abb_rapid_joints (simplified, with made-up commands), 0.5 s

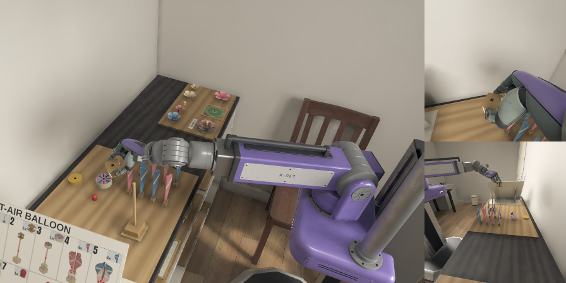R joints -23 93 26 -40 -46 84, 706 195 299, 49 27 -83, 76 -61 25, 14, tips 16 26 121, 15 78 123, 7 33 73, -8 29 66, -17 31 58. Torso joints 700. Base. Camera 279 830 1026, 17 -76 -63, -94 -32 13
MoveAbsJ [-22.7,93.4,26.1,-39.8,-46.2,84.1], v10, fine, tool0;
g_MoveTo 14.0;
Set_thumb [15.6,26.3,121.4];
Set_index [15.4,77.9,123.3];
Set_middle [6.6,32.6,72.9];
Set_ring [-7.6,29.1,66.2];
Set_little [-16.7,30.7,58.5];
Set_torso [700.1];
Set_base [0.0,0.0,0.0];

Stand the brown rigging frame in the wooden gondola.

MoveAbsJ [-32.6,93.6,22.7,-56.6,-69.0,121.9], v150, fine, tool0;
g_MoveTo 0.6;
Set_thumb [14.6,30.3,120.4];
Set_index [15.6,72.9,123.3];
Set_middle [6.5,32.0,73.2];
Set_ring [-7.9,29.2,64.6];
Set_little [-15.9,30.8,59.1];
Set_base [0.0,0.2,0.0];
